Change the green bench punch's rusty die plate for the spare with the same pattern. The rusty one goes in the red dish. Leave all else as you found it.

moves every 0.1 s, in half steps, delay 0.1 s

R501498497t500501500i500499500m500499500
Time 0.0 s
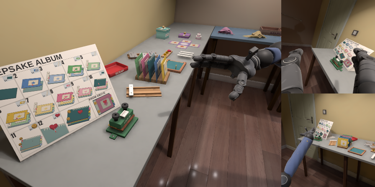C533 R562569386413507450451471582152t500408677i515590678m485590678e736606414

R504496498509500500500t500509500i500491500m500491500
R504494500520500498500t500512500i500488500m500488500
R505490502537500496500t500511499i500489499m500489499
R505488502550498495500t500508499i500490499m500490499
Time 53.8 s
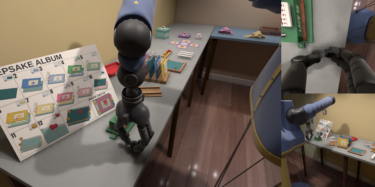C533 R494619357501600500591500459018t500479676i515520678m485519678e506478448

Rt500493500i500507500m500507500
Rm500506500
hold
Rt500498500m500502500
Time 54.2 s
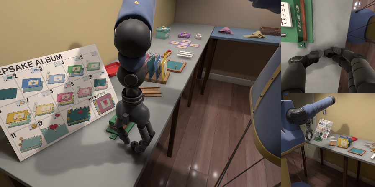C533 R494619357501600500591500459028t500474676i515525678m485524678e506478448

hold
R501492497
R501478497500502500500
R501462497499520503500
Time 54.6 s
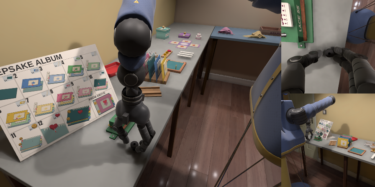C533 R494619357501600500591500459033t500471676i515527678m485527678e506478448

R502448499498548505500e514478522
R503438501498574508500e517476527
R500434504496588509500e519476531
R500438512495594507500e520482537
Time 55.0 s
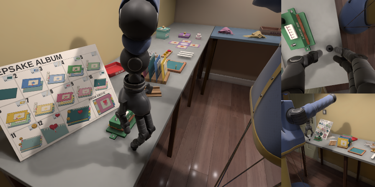C533 R494607358496600499568502427033t500471676i515527678m485527678e509473452

R495448523492598507500e524490548
R491460537490600508500e527500558
R485476556489602506500e530514572
R483490569489604504500e533520578
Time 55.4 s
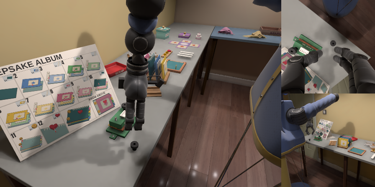C533 R492597364489599498505498400033t500471676i515527678m485527678e514470461

R480498577488606500500e536522578
R478498576490604494500
R478498576492604490500
R479500573495600487500e531508549
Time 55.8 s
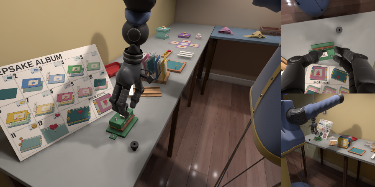C533 R488597380490599498435492425033t500471676i515527678m485527678e521474477

R479500566498592488500e528478530
R482496555500578488500e521478518
R489496538501556490500e513496516
R495498523502532495500
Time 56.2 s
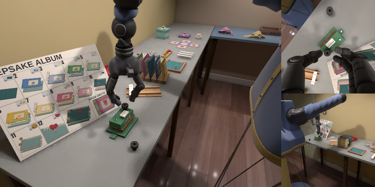C533 R484597394498600499403498477033t500471676i515527678m485527678e527472485

R498498508501514497500
R502498499502504499500
hold
hold
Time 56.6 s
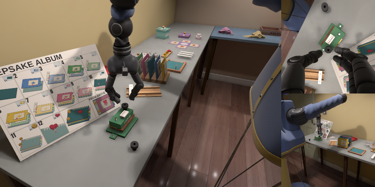C533 R484597396500600500401500487033t500471676i515527678m485527678e528473486

hold
R501504497500506500500t500501500i500499500m500499500
R501512497500512500500t500502500i500498500m500498500
R503522496500516500500t500509497i500493498m500493498
